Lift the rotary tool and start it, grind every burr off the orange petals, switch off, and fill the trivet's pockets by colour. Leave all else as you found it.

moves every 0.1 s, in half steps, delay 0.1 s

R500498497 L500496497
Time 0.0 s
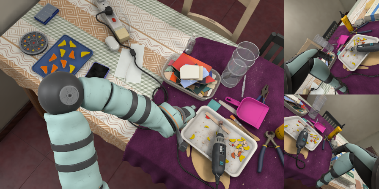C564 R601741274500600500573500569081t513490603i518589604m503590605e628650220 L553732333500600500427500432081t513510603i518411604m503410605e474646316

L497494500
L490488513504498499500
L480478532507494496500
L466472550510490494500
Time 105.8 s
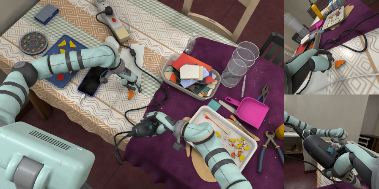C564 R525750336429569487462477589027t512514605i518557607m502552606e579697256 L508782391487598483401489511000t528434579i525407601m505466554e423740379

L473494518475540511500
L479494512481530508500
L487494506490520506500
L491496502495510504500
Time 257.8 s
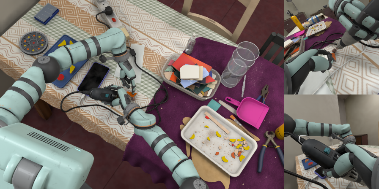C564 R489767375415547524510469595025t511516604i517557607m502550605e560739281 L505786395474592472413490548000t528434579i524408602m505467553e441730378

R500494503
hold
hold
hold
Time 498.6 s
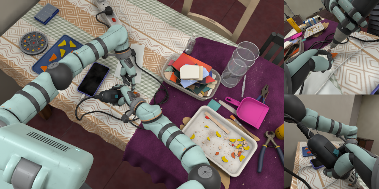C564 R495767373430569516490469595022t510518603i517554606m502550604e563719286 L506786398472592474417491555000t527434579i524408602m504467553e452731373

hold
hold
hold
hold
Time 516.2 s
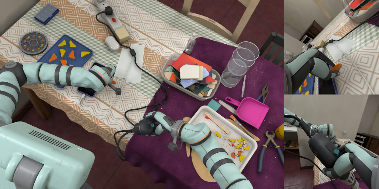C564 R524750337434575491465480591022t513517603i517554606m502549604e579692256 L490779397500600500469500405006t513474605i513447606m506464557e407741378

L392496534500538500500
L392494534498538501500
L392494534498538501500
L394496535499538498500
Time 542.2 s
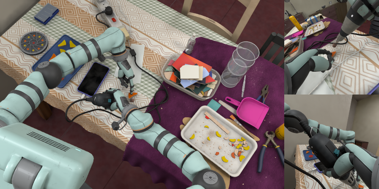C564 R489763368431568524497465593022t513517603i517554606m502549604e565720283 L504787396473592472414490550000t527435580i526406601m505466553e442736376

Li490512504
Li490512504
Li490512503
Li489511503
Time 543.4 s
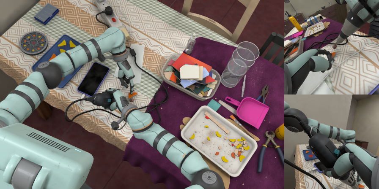C564 R489764368431568524497465593022t513517603i517554606m502549604e565720283 L504786396473592472414490551000t527435580i525407601m505466553e442736376

hold
R500498503
R498502507500502497500
R495506510499506496500
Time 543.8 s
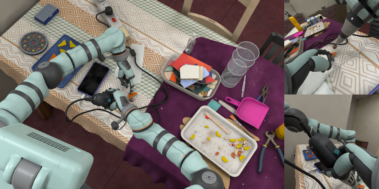C564 R489764368431568524497465593022t513517603i517554606m502549604e565721283 L504786396473592472414490551000t527435580i524407602m505466553e442736376

R492510512499506496500
R492508512500504494500 Li490514503
R495504507
R498500504 Li490515503
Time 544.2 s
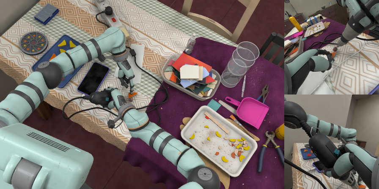C564 R487766371434570526499465594022t513517603i517554606m502549604e562721286 L504786396473592472414490551000t527435580i524407602m505466553e442736376

R497498503
R498498501
R498498501
hold
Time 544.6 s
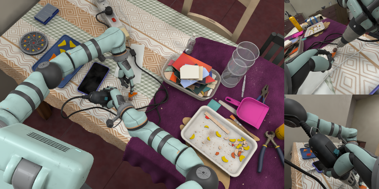C564 R487767371434570526499464593022t513517603i517554606m502549604e562722287 L504786396473592472414490551000t527435580i524408602m505466553e442736376

hold
hold
hold
hold
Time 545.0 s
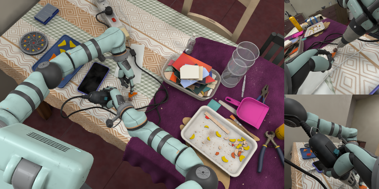C564 R486767372434570526499464593022t513517603i517554606m502549604e561722287 L504786396473592472414490551000t527435580i524408602m505466553e442736376

R503496500500498500500
Li490515504
hold
R500496500
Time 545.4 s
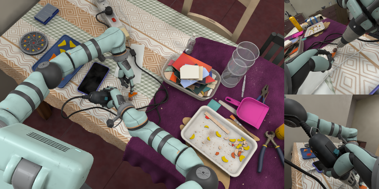C564 R487767372434570526499464593022t513517603i517554606m502549604e562722287 L504786396473592472414491551000t527435580i524408602m505466553e442736376

R499496498
hold
hold
Li491515503
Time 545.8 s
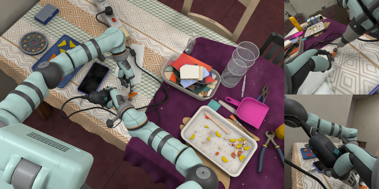C564 R486767371434570526499464593022t513517603i517554606m502549604e562722287 L504786396473592472414491551000t527435580i524408602m505466553e442736376

R500498500
R499498498
R499496498
hold
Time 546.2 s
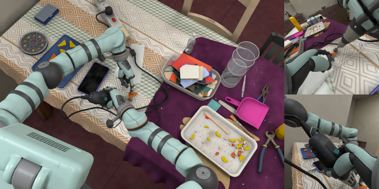C564 R486767371434570526499464593022t513517603i517554606m502549604e562722287 L504786396473592472414491551000t527435580i524408602m505466553e442736376

R500496500
hold
hold
Li492514503
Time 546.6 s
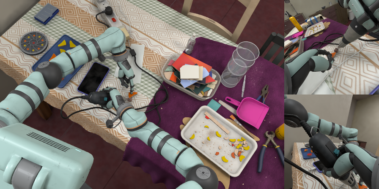C564 R486767371434570526499464593022t514517603i517554606m502549604e562722287 L504786396473592472414491551000t527435580i524408602m505466553e442736376

R500496500
hold
hold
hold
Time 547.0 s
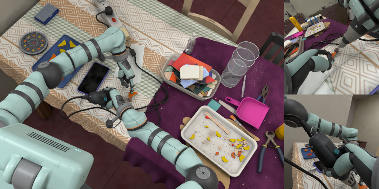C564 R486767371434570526499464593022t514517603i517554606m502549604e562722287 L504786396473592472414491551000t527435580i524408602m505466553e442736376

hold
hold
R500498500
Li493513504
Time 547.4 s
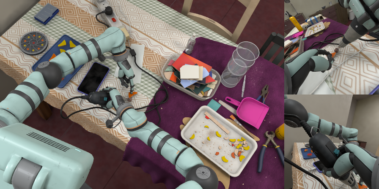C564 R486767371434570526499464593022t514517603i517554606m502549604e562722287 L504786396473592472414491550000t527435580i523408602m505466553e442736376

R500496500
Rt500511498
Rt499511498 Li493513503
Rt499511498
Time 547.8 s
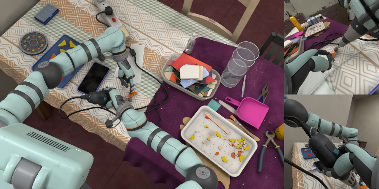C564 R486767371434570526499464593022t513518603i517554606m502549604e561722287 L504786396473592472414491550000t527435580i524408602m505466553e442736376

Rt499511498
Li493512503
Rt502511498
hold
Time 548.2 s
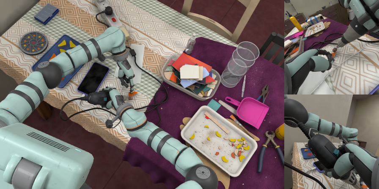C564 R486767371434570526499464593021t510518603i517554606m502549604e561722287 L504786396473592472414491550000t527435580i523408602m505466553e442736376

hold
hold
Li494512503
hold
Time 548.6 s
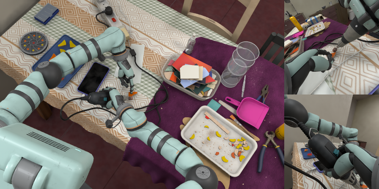C564 R486767371434570526499464593021t511518603i517554606m502549604e561722287 L504786396473592472414491550000t527435580i523408602m505466553e442736376

hold
hold
hold
hold
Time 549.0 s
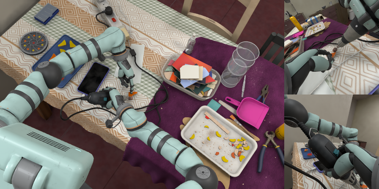C564 R486767371434570526499464593021t511518603i517554606m502549604e562722287 L504786396473592472414491550000t527435580i524408602m505466553e442736376

Li494511502
R501498502
hold
Li494512503
